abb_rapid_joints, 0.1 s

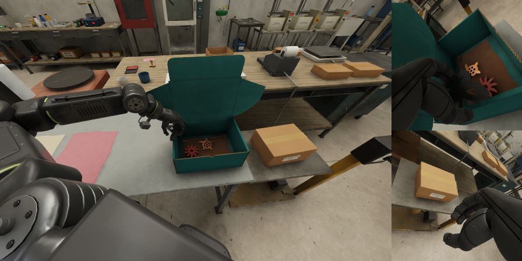R joints 126 104 -108 134 -103 76 -148, 383 -376 251, 0 0 -100, 100 0 0, 25, tips 13 21 104, 18 58 105, 3 57 105, -11 58 102, -23 60 91. L joints 104 87 -108 130 88 -50 -1, 410 265 177, 0 1 -100, -73 69 1, 44, tips 13 -10 104, 19 -69 105, 5 -65 105, -9 -36 47, -19 -35 43. Torso joints 760. Base. Head 25 48. Camera 123 33 579, 61 28 -74, 42 -91 0
T_ROB_R: MoveAbsJ [126.2,104.1,-108.2,134.5,-103.3,76.2,-148.2], vmax, fine, tool0;
T_ROB_R: g_MoveTo 24.6;
T_ROB_R: Set_thumb [12.7,20.5,104.2];
T_ROB_R: Set_index [17.7,58.1,105.2];
T_ROB_R: Set_middle [3.5,57.4,105.1];
T_ROB_R: Set_ring [-10.7,58.0,102.4];
T_ROB_R: Set_little [-22.9,59.9,91.3];
T_ROB_L: MoveAbsJ [104.4,87.1,-108.0,130.1,88.2,-50.1,-0.6], vmax, fine, tool0;
T_ROB_L: g_MoveTo 44.3;
T_ROB_L: Set_thumb [12.8,-10.1,104.5];
T_ROB_L: Set_index [19.4,-69.3,104.6];
T_ROB_L: Set_middle [5.0,-64.8,104.7];
T_ROB_L: Set_ring [-9.0,-36.4,47.1];
T_ROB_L: Set_little [-18.6,-35.2,43.1];
Set_torso [760.2];
Set_base [0.0,0.0,0.0];
Set_head [25.0,47.9];

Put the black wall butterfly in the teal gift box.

T_ROB_R: MoveAbsJ [126.2,104.3,-108.3,134.5,-103.3,76.1,-148.3], vmax, fine, tool0;
T_ROB_R: g_MoveTo 24.5;
T_ROB_R: Set_thumb [12.7,20.6,104.2];
T_ROB_R: Set_index [17.6,58.3,104.9];
T_ROB_R: Set_middle [3.5,57.3,105.1];
T_ROB_R: Set_ring [-11.0,57.5,102.5];
T_ROB_R: Set_little [-23.1,59.3,91.6];
T_ROB_L: MoveAbsJ [106.1,77.6,-111.2,127.9,87.6,-46.6,2.6], vmax, fine, tool0;
T_ROB_L: g_MoveTo 29.4;
T_ROB_L: Set_thumb [13.6,-20.0,103.5];
T_ROB_L: Set_index [19.0,-63.8,104.5];
T_ROB_L: Set_middle [4.9,-63.7,104.6];
T_ROB_L: Set_ring [-9.1,-36.5,46.9];
T_ROB_L: Set_little [-18.2,-35.2,43.0];
Set_base [0.1,0.1,0.0];
Set_head [24.8,47.9];
